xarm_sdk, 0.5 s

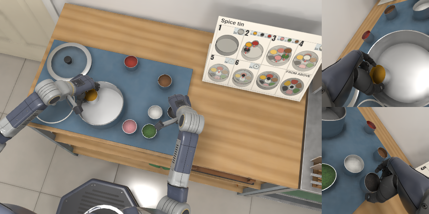R 539 -296 63, 0 1 -100, 88 47 0, 45, tips 15 5 125, 15 85 125, 6 43 74, -10 40 66, -22 39 60. L 532 49 62, 0 0 -100, -87 50 0, 35, tips 15 -13 124, 16 -81 125, 6 -45 62, -10 -43 56, -22 -41 51. Base. Camera 164 -326 1212, 31 7 -95, 23 -97 0
right.set_servo_cartesian([538.9, -296.4, 63.0, 179.8, -0.3, 118.2])
right.set_gripper_position(394)
right.move_thumb(15.3, 4.8, 124.6)
right.move_index(15.1, 85.2, 125.5)
right.move_middle(5.7, 43.4, 74.1)
right.move_ring(-9.8, 40.4, 65.9)
right.move_little(-21.6, 38.8, 59.7)
left.set_servo_cartesian([532.0, 48.9, 62.3, 179.8, -0.1, -120.0])
left.set_gripper_position(311)
left.move_thumb(14.8, -12.8, 124.1)
left.move_index(15.8, -80.5, 125.3)
left.move_middle(6.1, -45.4, 62.5)
left.move_ring(-9.6, -42.7, 56.0)
left.move_little(-21.8, -41.4, 50.7)
base.move(0.0, 0.0, 0.0)

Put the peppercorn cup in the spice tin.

right.set_servo_cartesian([538.4, -296.2, 55.1, 179.8, -0.2, 118.2])
right.set_gripper_position(177)
right.move_thumb(15.3, 14.2, 124.1)
right.move_index(15.1, 79.6, 125.6)
right.move_middle(5.7, 43.4, 73.9)
right.move_ring(-9.8, 40.6, 65.7)
right.move_little(-21.3, 38.4, 60.4)
left.set_servo_cartesian([531.4, 49.0, 58.8, 179.9, -0.1, -120.0])
left.set_gripper_position(341)
left.move_thumb(14.8, -11.0, 124.1)
left.move_index(15.5, -82.1, 125.3)
left.move_middle(6.1, -45.0, 62.7)
left.move_ring(-9.7, -42.9, 55.9)
left.move_little(-21.5, -41.4, 50.6)
